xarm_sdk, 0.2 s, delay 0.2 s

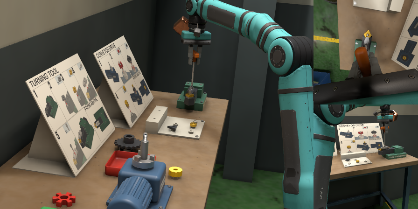R 594 -484 207, -1 -1 -100, 87 50 -1, 19. Camera 85 1523 643, 30 -91 -29, -94 -33 7
arm.set_servo_cartesian([593.9, -484.4, 207.1, -179.4, 0.1, 119.7])
arm.set_gripper_position(150)

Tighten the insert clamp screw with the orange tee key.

arm.set_servo_cartesian([593.7, -486.1, 207.4, -179.6, 0.0, 170.6])
arm.set_gripper_position(3)
